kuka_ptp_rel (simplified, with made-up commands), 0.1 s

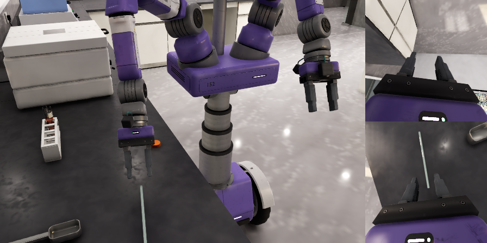R joints 47 40 1 112 153 16 -11, 438 -469 64, 57 -12 -81, -22 -98 0, 41. L joints -47 44 -39 118 -56 -7 58, 522 42 204, 55 -15 -82, 27 96 1, 50. Torso joints 286. Camera 1088 -599 588, -81 32 -49, 37 93 -1

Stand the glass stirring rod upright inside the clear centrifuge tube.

R: PTP_REL {A1 0.00, A2 0.11, A3 -0.08, A4 -0.17, A5 -0.39, A6 -0.03, A7 0.37}
L: PTP_REL {A1 0.03, A2 -0.01, A3 0.05, A4 -0.03, A5 -0.02, A6 0.06, A7 0.01}
